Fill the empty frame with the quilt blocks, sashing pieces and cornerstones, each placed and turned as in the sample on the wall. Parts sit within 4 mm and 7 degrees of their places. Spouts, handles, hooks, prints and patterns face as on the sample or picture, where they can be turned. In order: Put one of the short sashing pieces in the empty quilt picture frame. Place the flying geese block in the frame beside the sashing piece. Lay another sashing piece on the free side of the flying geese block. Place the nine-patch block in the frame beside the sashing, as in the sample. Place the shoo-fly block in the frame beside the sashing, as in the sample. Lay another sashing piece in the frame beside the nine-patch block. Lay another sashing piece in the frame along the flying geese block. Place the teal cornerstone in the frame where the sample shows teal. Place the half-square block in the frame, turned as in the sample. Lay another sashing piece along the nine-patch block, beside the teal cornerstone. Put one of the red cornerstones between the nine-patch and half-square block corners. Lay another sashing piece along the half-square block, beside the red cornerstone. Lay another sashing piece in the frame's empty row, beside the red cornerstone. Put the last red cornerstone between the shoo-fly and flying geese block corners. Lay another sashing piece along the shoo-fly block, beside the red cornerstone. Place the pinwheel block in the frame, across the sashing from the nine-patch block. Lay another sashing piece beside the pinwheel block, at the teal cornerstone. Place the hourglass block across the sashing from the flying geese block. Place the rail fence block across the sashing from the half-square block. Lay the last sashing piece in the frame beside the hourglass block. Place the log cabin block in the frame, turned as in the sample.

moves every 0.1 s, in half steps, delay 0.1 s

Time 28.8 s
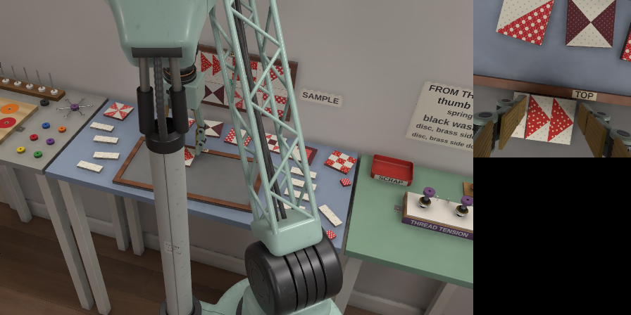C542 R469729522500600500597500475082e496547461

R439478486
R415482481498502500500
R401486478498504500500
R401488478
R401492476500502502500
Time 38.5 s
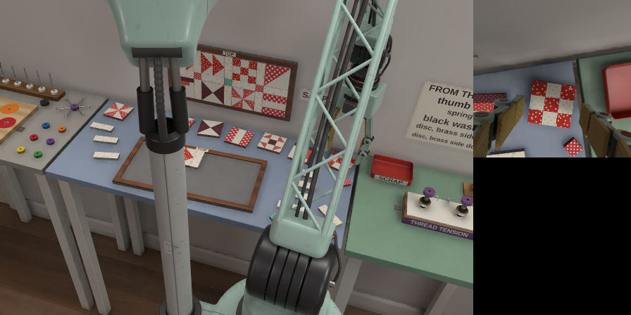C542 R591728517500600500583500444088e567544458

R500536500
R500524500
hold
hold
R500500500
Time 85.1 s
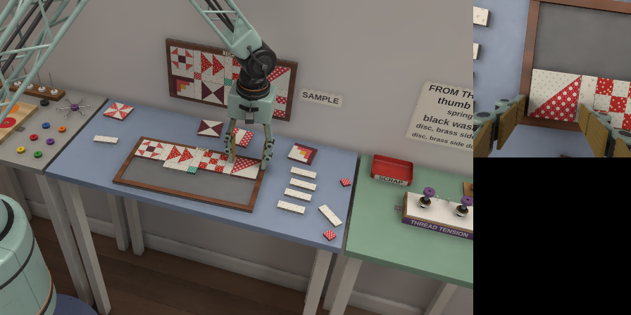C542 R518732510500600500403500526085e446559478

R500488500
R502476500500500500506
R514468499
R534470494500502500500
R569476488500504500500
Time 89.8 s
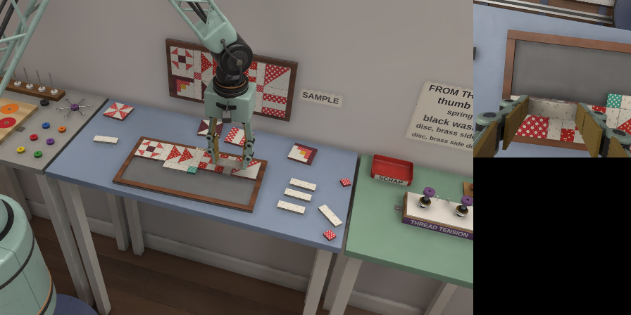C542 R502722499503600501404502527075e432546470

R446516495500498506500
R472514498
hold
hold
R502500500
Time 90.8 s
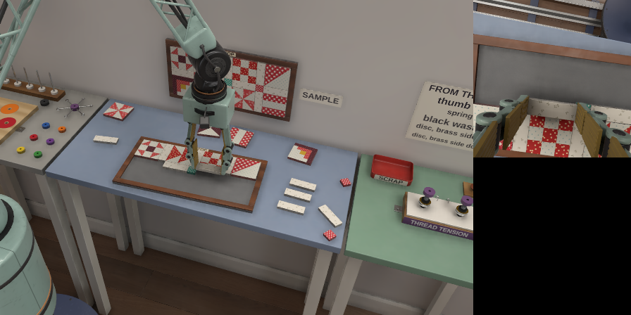C542 R490728498500600500403500525075e430545471

R496512504
R498508506
R498506504500500500510
R498502502500500500507
R498500500
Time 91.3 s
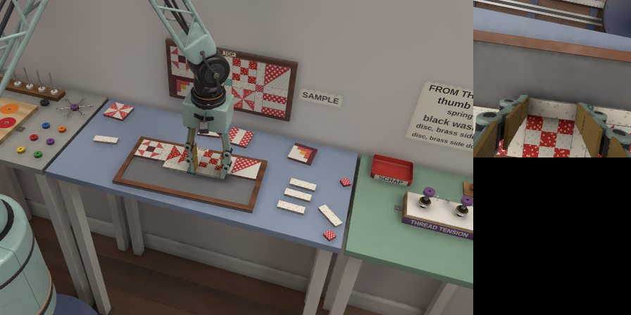C542 R489732499500600500403500525075e432547473

hold
R500494500
R500480500
R508472499500498500460
R524472498500496500460
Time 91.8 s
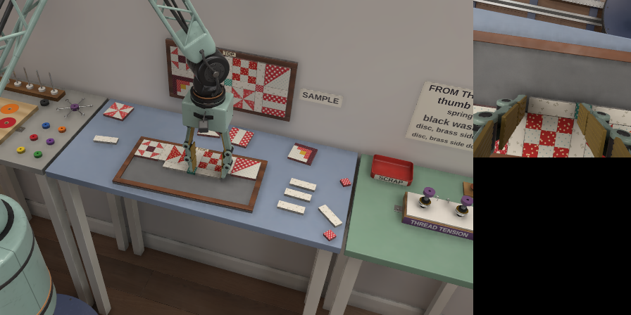C542 R489730499500600500403500525082e431546472

R552476497500492500463
R584480497500488500500
R606484497500484500500
R614488497500484500500
R615488495500484498500
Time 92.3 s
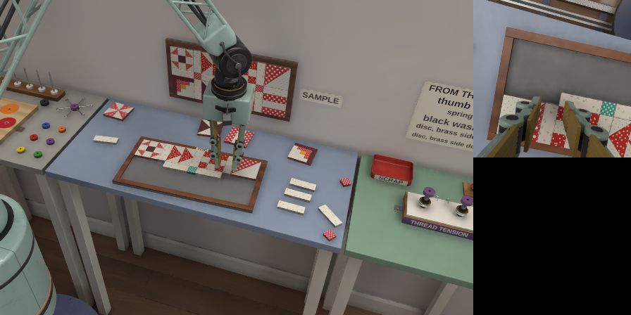C542 R505724498500600500401499517036e435548470

R615492495500484498500
R613494495498482496500
R615496495498482496500
R615498495500484496500
R615502495500484496500
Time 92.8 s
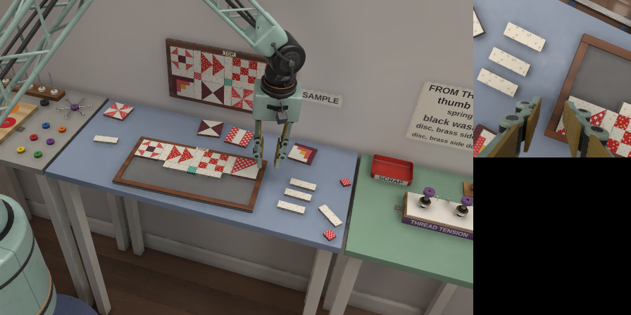C542 R535721497498600500400498501036e451560469

R612506497500482494500
R614508497500482494500
R615512495500484494500
R614514497500484494500
R610516497500484494500
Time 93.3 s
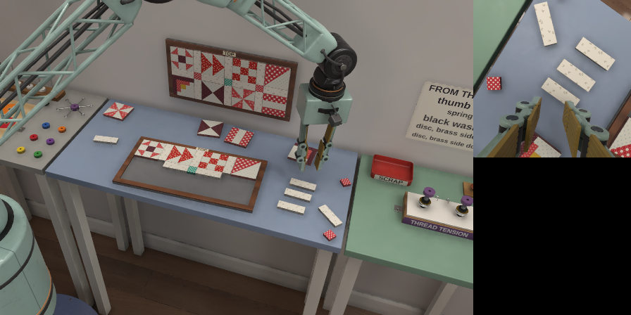C542 R565722496498600500401498486036e469578468

R607518495502484494500
R588522496502488496500
R560524498500492494500
R534522502500494494500
hold
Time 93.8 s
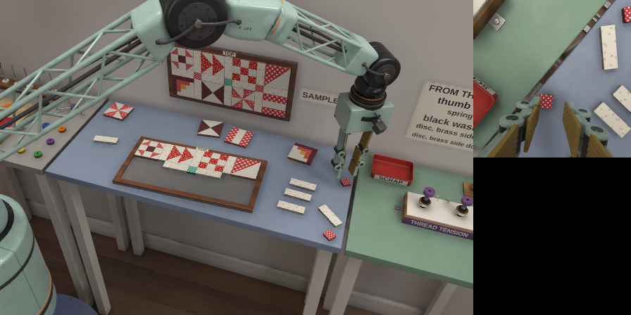C542 R589726495498600500404498474036e484599468

R504502500
hold
hold
R500520502
R500538502
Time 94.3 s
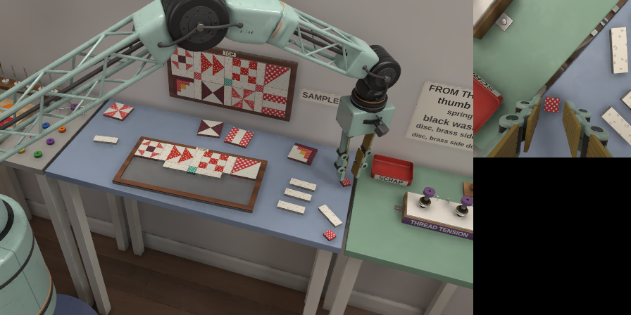C542 R591728495500600500404500472036e484599468

R500542502
R500524500
R500508500
hold
hold
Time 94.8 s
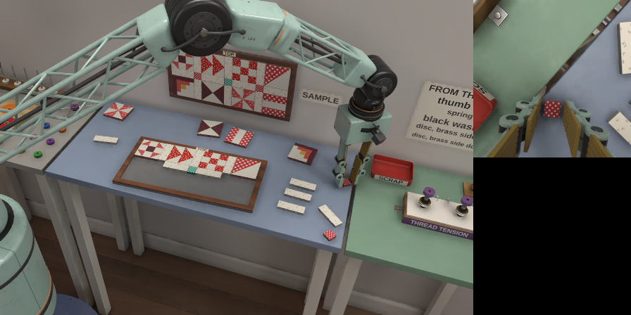C542 R591735495500600500404500472036e486602469

R500500500500498500484
hold
hold
hold
hold
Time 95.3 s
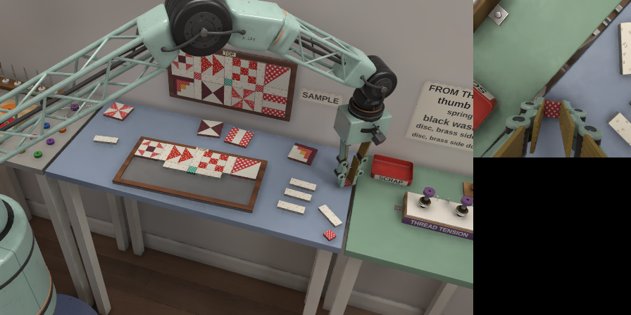C542 R591735495500600500404500471024e486602469

hold
R500498500500500500494
R500486500
R498474500500502500500
R484466499500504500500
R466468500500506500500
R432468500500510500500
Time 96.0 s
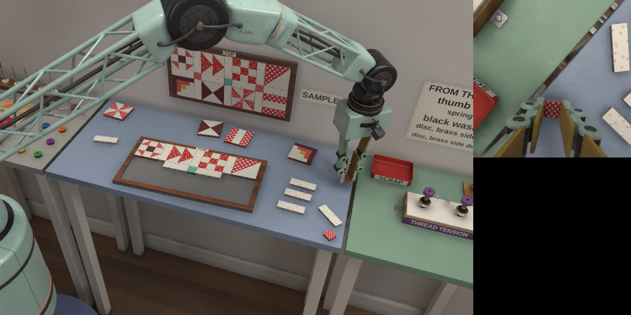C542 R589730495500600500404500473024e484599468

R404472500500516502500
R388476501498520502500
R388480501498520504500
R388482499500518506500
R390486497500518506500
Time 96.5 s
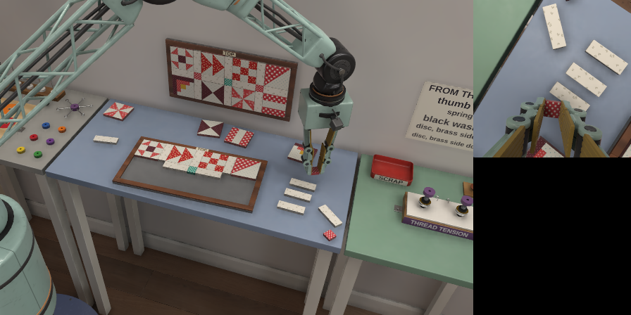C542 R563723495503600500401503489024e467576468

R390490499500520506500
R390494501500520506500
R390498499500520506500
R390502499500520506500
R388504501500518504500
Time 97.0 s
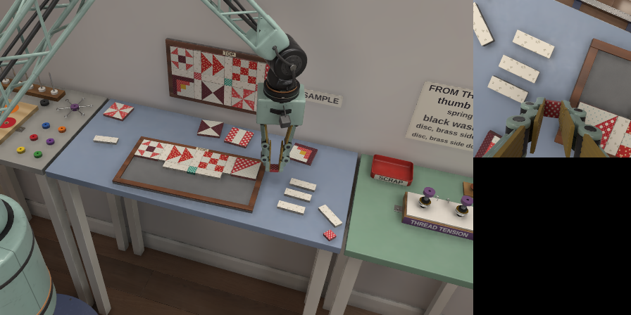C542 R533722495502600500400502507024e450559467

R390504501500518504500
R394508499500518506500
R404512500500518506500
R430516499500512506500
R456514499500508504500
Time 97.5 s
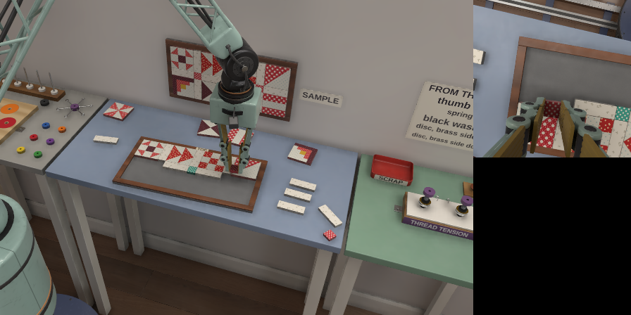C542 R506724495502600500403502523024e436548468

R482512501
R496504502
hold
hold
R500516500
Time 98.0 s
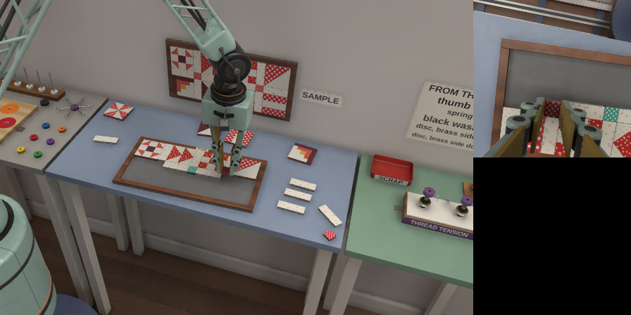C542 R502726495500600500403500525024e434548468

R498530502
R498530504
R498516504
R498508504500500500500
R498508504500500500510
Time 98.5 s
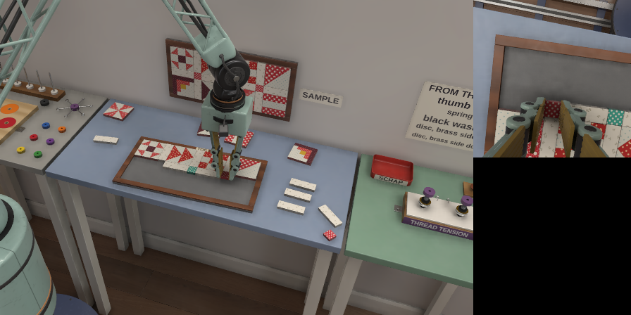C542 R502731495500600500403500525024e438550470

R498504504500500500507
hold
hold
R500498500
R500488500
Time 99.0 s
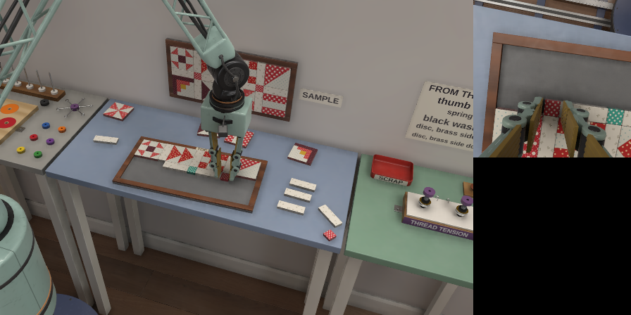C542 R501732496500600500403500525031e438551471

R502476500500500500540
R514470499500500500540
R530472496500502500540
R561478494500504502540
R583484493500504502535
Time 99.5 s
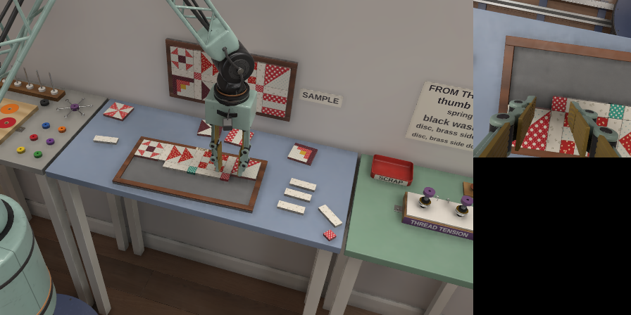C542 R506725495500600500403500526060e436549469

R599490492500504500500
R599492492500506498500
R599494492500506498500
R599500492500506498500
R599504492500504496500
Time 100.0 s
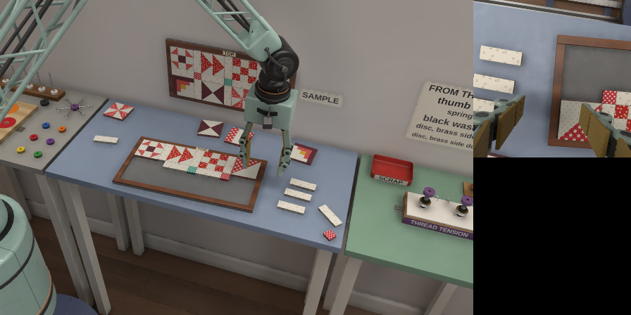C542 R531722493498600500405498530088e448557467

R599508492498504496500
R595512490498506496500
R587518494
R562522496500504494500
R538522496
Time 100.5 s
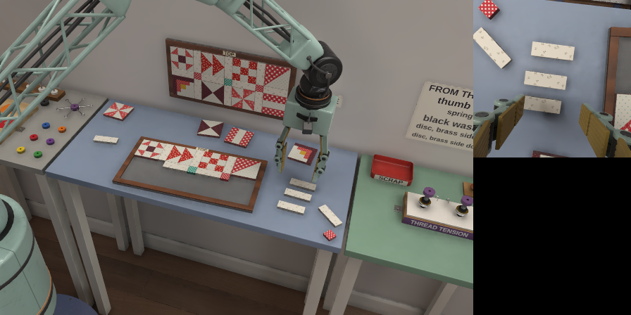C542 R555725492498600500406498534088e463571466

R516514497
R506506500
hold
R500500500
R500504500
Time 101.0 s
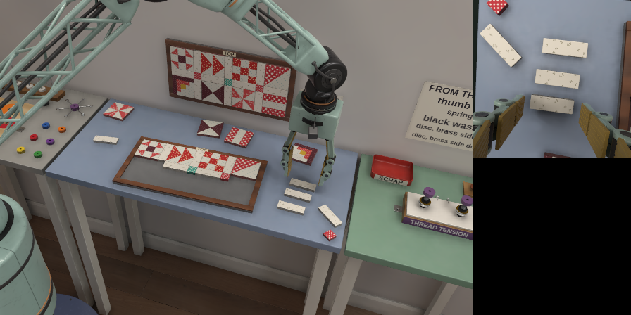C542 R558728491500600500406500535088e466574466

R500520500
R500536500
R500536498
R500524498
R500510500
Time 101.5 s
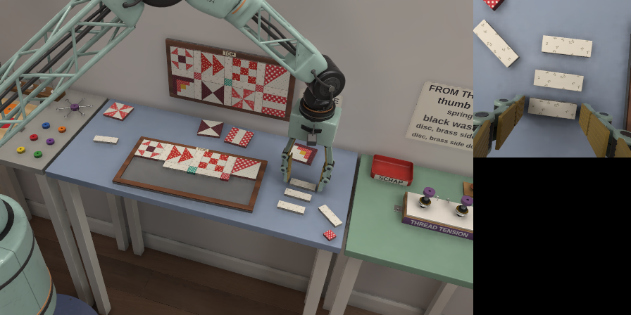C542 R559734491500600500406500535088e468577467

hold
hold
R500500500500500500484
hold
hold
